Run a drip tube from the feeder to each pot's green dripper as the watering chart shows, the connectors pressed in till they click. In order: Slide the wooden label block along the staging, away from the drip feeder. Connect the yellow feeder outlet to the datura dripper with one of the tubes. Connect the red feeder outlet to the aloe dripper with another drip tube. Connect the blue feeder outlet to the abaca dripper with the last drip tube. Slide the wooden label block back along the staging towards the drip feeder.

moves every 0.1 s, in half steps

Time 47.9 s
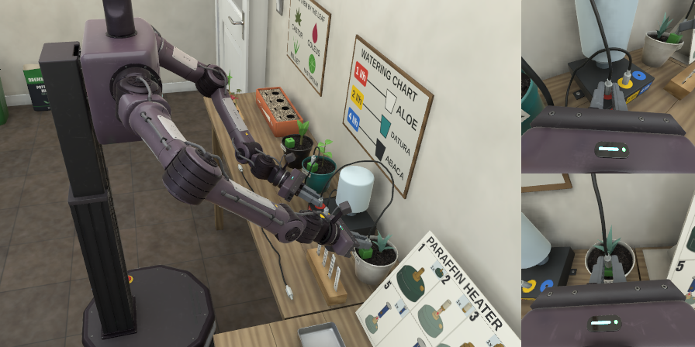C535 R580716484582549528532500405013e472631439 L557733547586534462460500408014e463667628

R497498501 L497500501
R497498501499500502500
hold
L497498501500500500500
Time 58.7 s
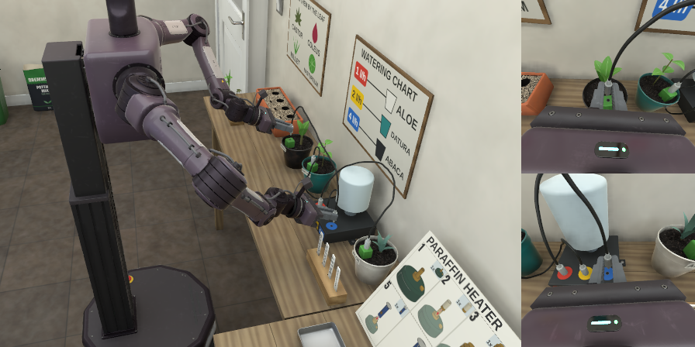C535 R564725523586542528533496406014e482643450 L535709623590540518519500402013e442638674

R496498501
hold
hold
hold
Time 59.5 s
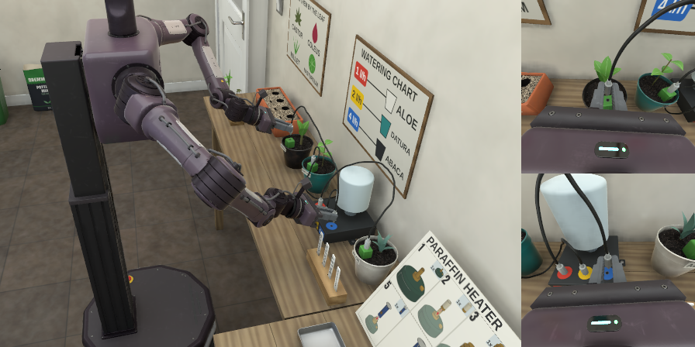C535 R563725523587542528533496406014e483643450 L535708623590540517519500402013e442638674

R494506504502500501500 L497508497499500497500
R494514506 L496514494e510518491
R494516504 L497516497e503524492
R497512501 L498514499501500498500e498522495
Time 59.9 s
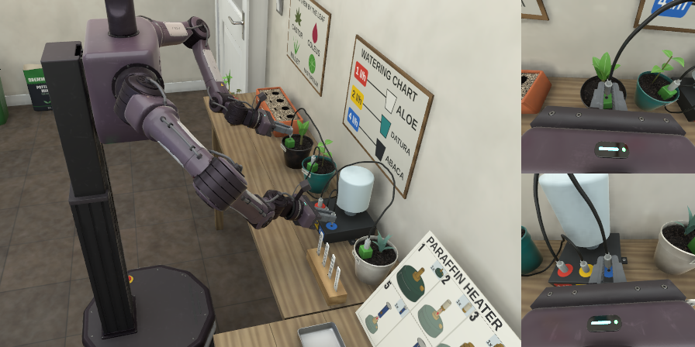C535 R563728524586542528533497406014e483645451 L535711622590539517519499402013e443641673

R497510501 L496510501
R497510501 L496510501
R498508499 L497510501
R498508499 L498510499
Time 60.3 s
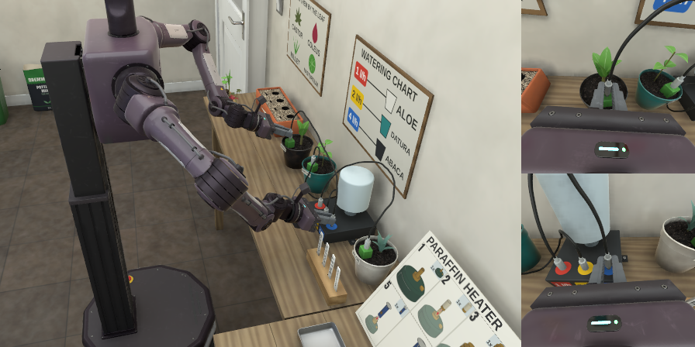C535 R563730524587541528533497406014e484646452 L534713622591538517519500402013e443643672

R497508501500500500500 L498508499
hold
hold
hold
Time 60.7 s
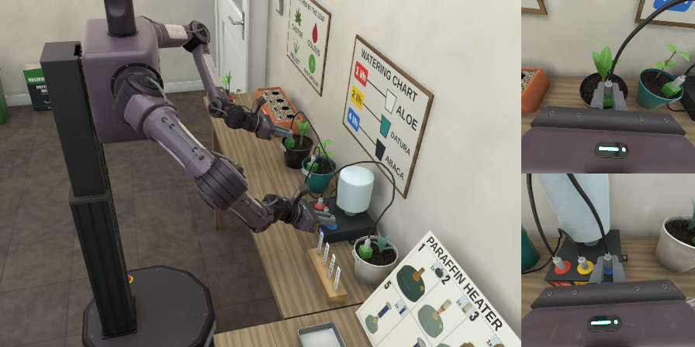C535 R563731524587541528532497405014e484647453 L534714622591538518519500402013e444644671

R496508501 L496510501499500502500
R496516501499500502500 L496516501
R494524500499500504500 L494524498499500504500
R494528500498500506500 L494528498
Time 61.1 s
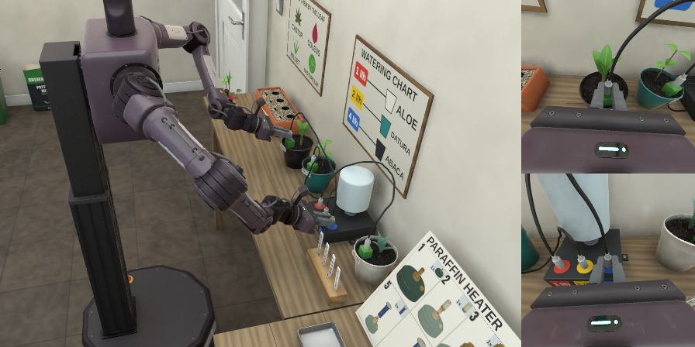C535 R563732523587540528532497405014e485648454 L534715622591537518520499402013e444645670

R494526498 L494526498
hold
hold
R494520500495498507500
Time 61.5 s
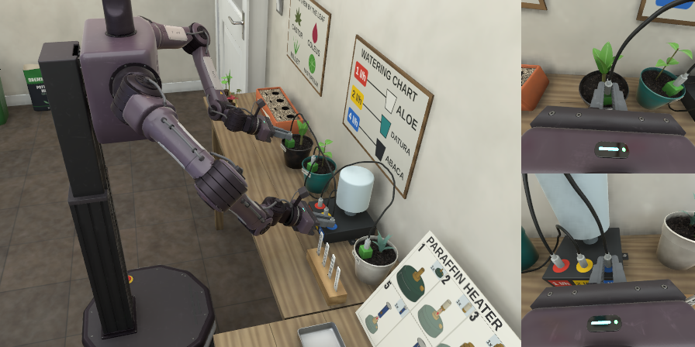C535 R563732524587540528532498405014e485649454 L534716622591537518520499402013e445645670

R496516501 L494516498
R497506501497498503500 L496506499501502504500
R498500499499498502513 L498500499501502504514
hold
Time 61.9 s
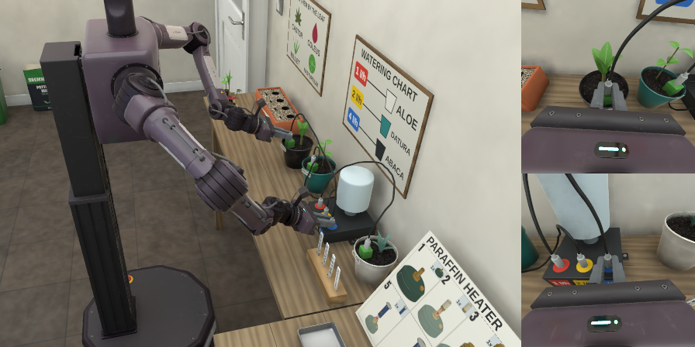C535 R563732524587541529532498405014e484648454 L535716622591538518519500402013e444645671

hold
R497500501497500501500
hold
hold
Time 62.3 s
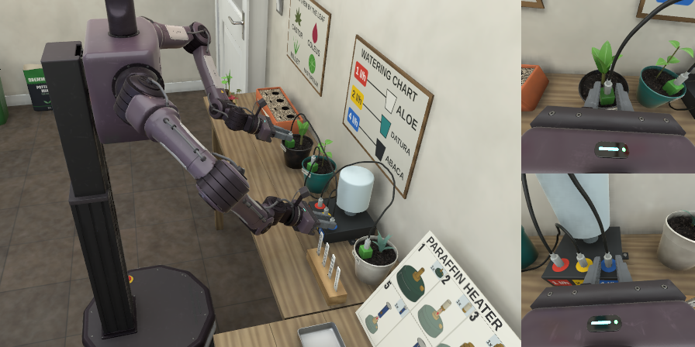C535 R563733524586541528533497405027e484648454 L535716622590539517519500402027e444645671

hold
hold
R498498499
hold
hold
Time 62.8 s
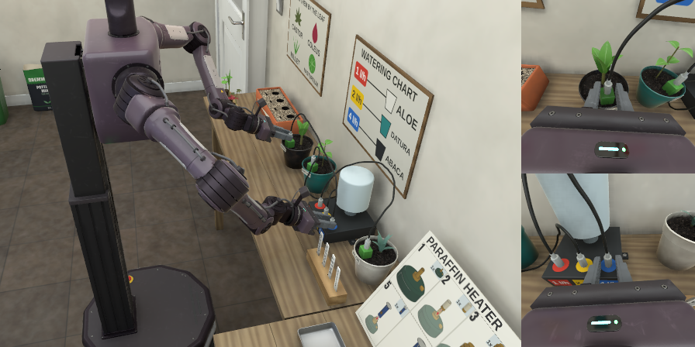C535 R563733523586541528533497405027e484648453 L535716622590539517519500402027e444645671

R471484492e494486487 L471488498e485508507
R447472483497498501500 L444476497e462516518
R447474483487492506500 L426466512e439516529
R464480489477486511500 L422460529e426502535
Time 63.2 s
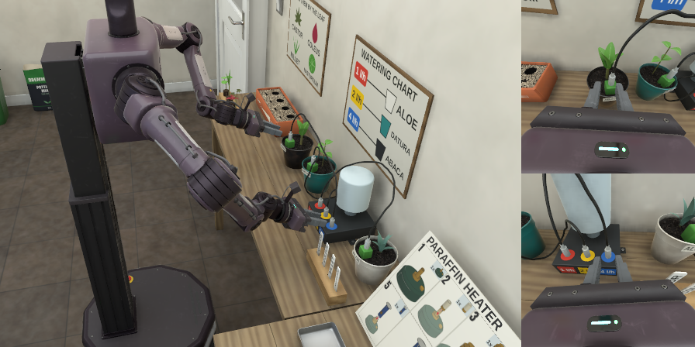C535 R554728520584546529537492407027e480643448 L522711623590539517519500402027e436647675

R476488496474482514500 L425460543e417490536
R485492499473480516500 L429462551e407482535
R488494498473480516500 L430462554
R487494495473482516540 L431462552
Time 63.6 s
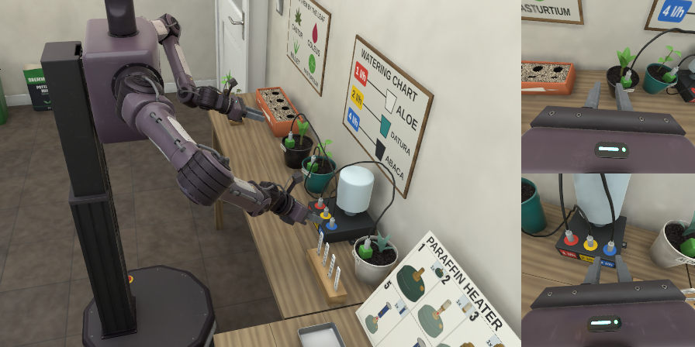C535 R551726520573561529551479417027e477636443 L507702635590539517519500402027e415642683

R487494495473482516540 L438464544
R487492495473482516540 L447472534
R487494495471482515539 L470486519
R488494498471482515500
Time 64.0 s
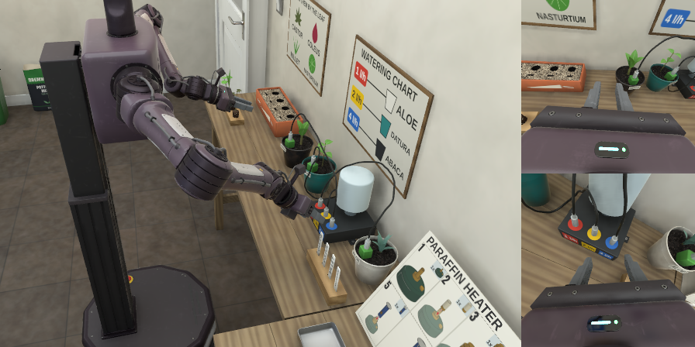C535 R548725519562575524565469431066e477631442 L498697641590539517519500402027e398634685

R488496498473482516500 L500500500
R489494496473482516500
R487492495471482515500
R487492495472482513500 L496498499
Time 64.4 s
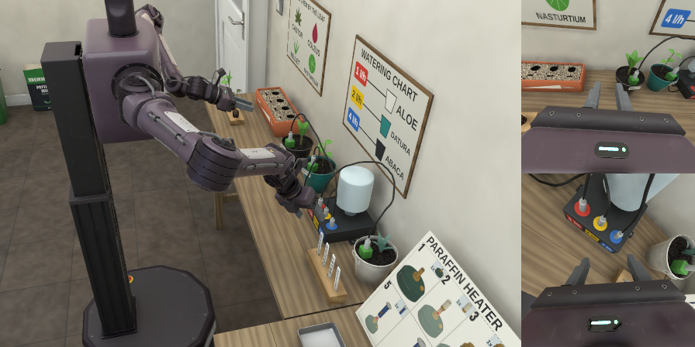C535 R546724518550585515577464448070e481629446 L498697641590539517519500402027e398634685

R487494495474482514500
R487494495473482516500
R489492494471482515500
R489494494471482515500
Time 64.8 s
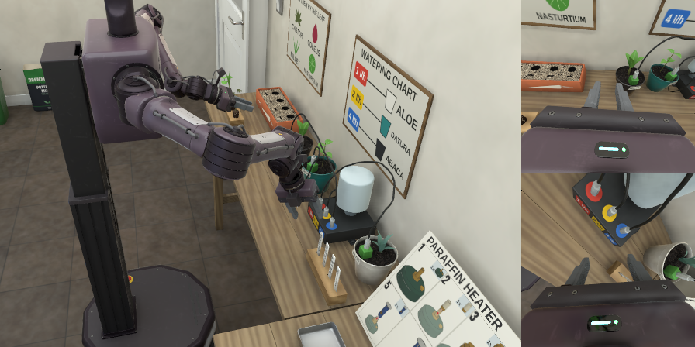C535 R543722517539592503587465467070e488626452 L498697641590539517519500402027e398634685

R489494494471482515500e542482549
R487494493473482516500
R489494490473482516500
R491498488472482513500
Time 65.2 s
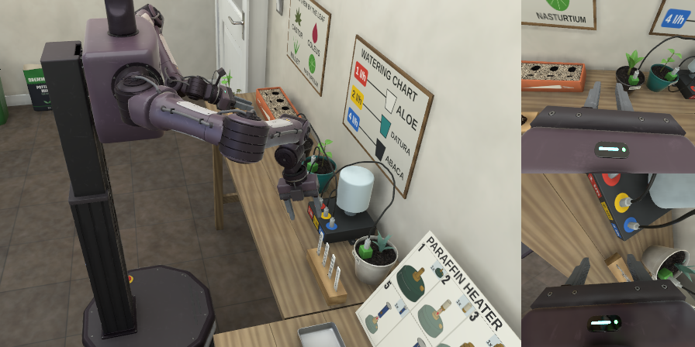C535 R541721516528595488595471487070e495623461 L498697641590539517519500402027e398634685

R498500489472482513500
R502500488471482515500
R503502491473482516500
R505504491474482514500e528492569
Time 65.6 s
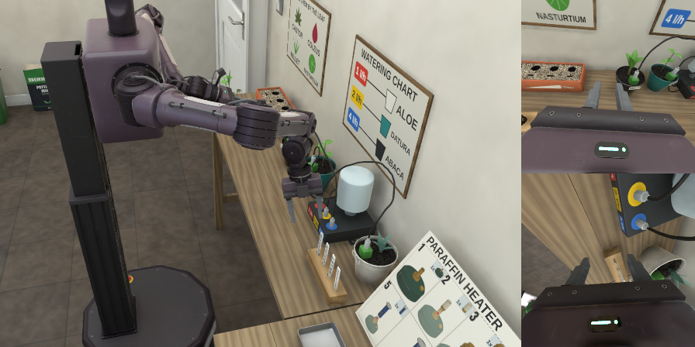C535 R542722513520594471598481506070e501622473 L498697641590539517519500402027e398634685

R506506489472482513500e526486577 Le498504499
R508504490472482513500e521492578
R508508488474484514500e516512567
R510512484474484514500e511518559
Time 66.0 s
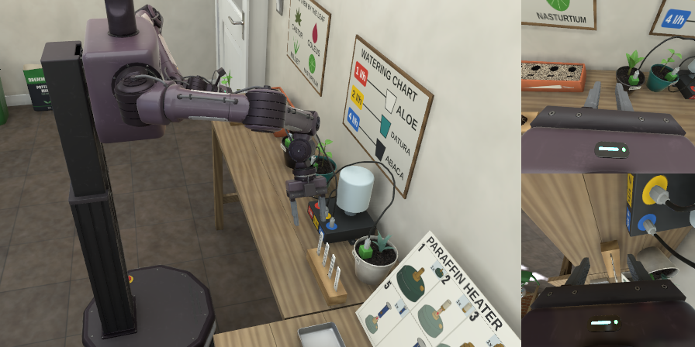C535 R545724511515588455598495521070e506621488 L498697641590539517519500402027e398635685

R510524478481488510500
R511532474490492505500
R507522481
hold
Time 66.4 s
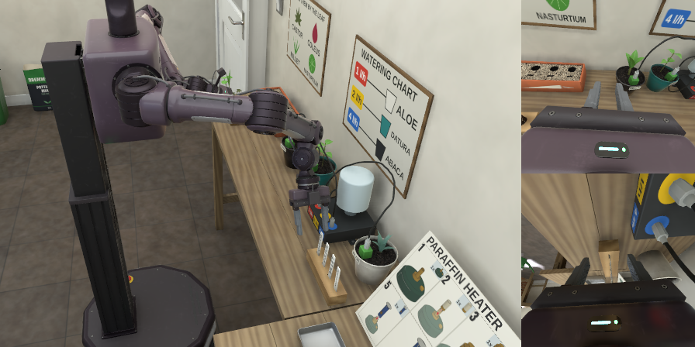C535 R547729507514585449596500527070e507625494 L498697641590539517519500402027e398635685

hold
R498498499
hold
hold
hold
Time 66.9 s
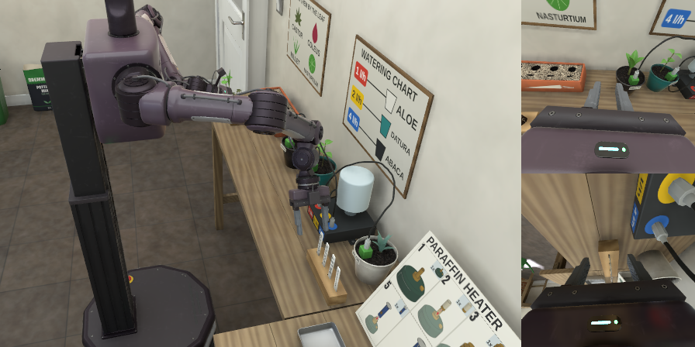C535 R547729507514585449596500527070e507625494 L498697641590539517519500402027e398635685

R499500497 L498498495
hold
hold
hold
R502518488
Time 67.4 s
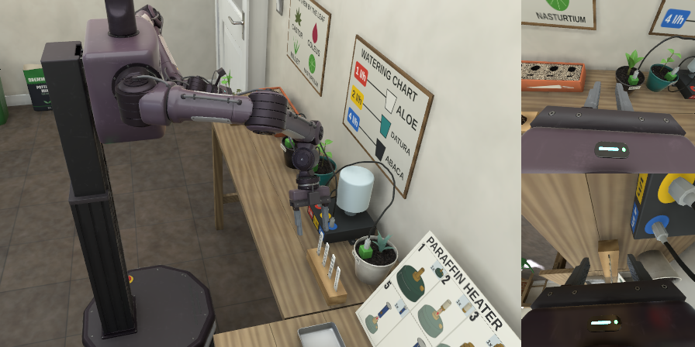C535 R547729507514585449596500527070e507625494 L498697641590539517519500402027e398635685

R506538477
R508546471500502500500
R507544473
R504536478
